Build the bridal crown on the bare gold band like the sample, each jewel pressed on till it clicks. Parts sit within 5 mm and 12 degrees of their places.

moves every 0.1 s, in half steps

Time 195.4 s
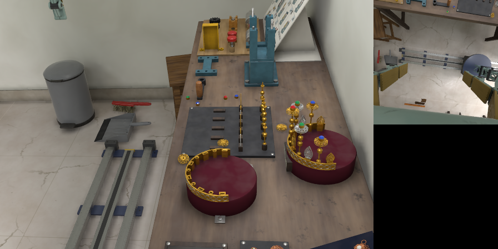C535 R407601568500600500489500401176e385436484

R500500500500500500460
R509498495500500500460
R516498488500500500460
R513498490500500500460
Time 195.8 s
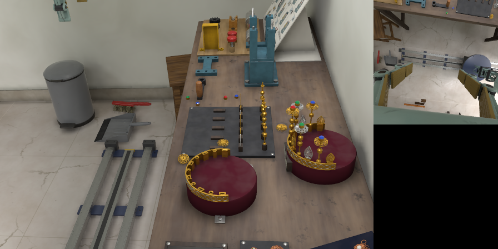C535 R409601566500600500489500401145e385436483

R505500497500500500460
R498500501500500500460
R500500500500500500460
R500500500500500500460
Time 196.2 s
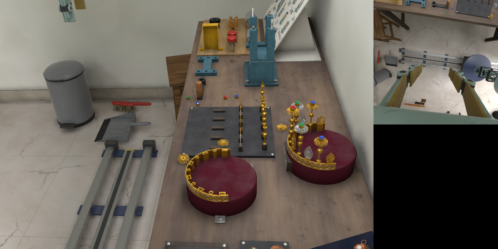C535 R409601566500600500489500401087e386436483

R500500500500500500460
R500500500500500500460
R499500498500500500460
R500500500500500500467
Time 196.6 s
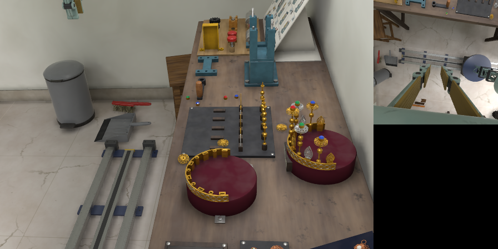C535 R409601566500600500489500401030e386436483

hold
hold
R509502495
R523504487
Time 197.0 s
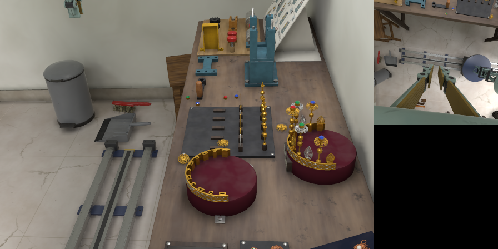C535 R410601566500600500489500401018e386436483

R548510475500504500500
R574516460500512500500
R589520450500520500500
R595520444500524500500
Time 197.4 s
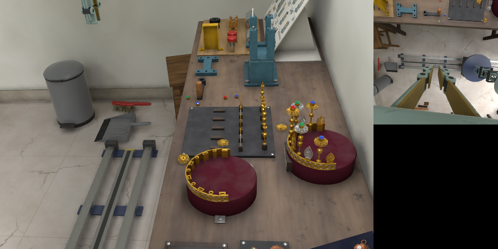C535 R426605557499600500479500402018e394436480

R594520442499528498500
R594520442499534498500
R593522441498538497500
R591524437498538497500
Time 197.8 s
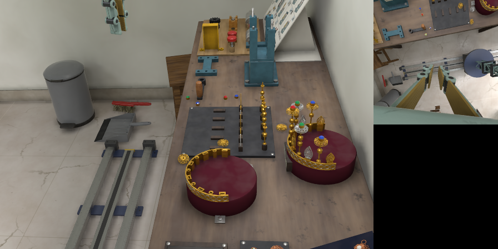C535 R446609544499600501455500411018e407437476

R589524438498540497500
R589524438498542497500
R589526438498544497500
R589528438498544497500
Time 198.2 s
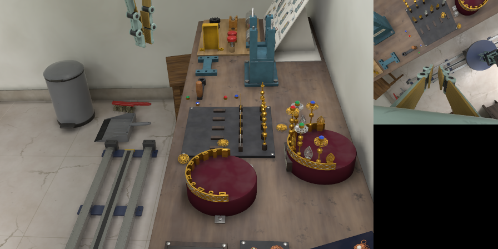C535 R465615531499600501429500429018e420439471

R588528436499544498500
R587528435499544498500
R587530435498544497500
R586532437498544497500
